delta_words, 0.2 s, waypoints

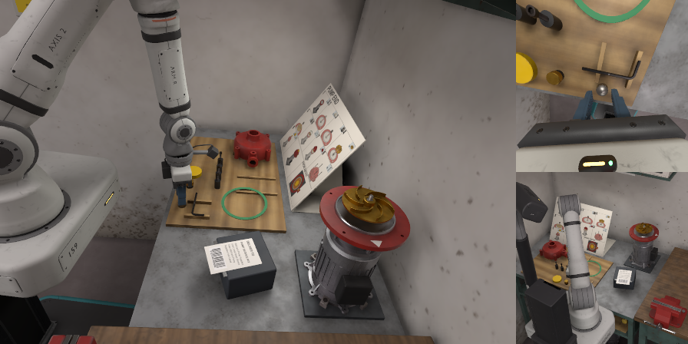R -155 589 678, 0 100 1, 32 1 -95, 33. Base. Camera 637, 6 58 81, 99 -11 0

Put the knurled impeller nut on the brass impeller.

R right 1 down 15 ccw 1
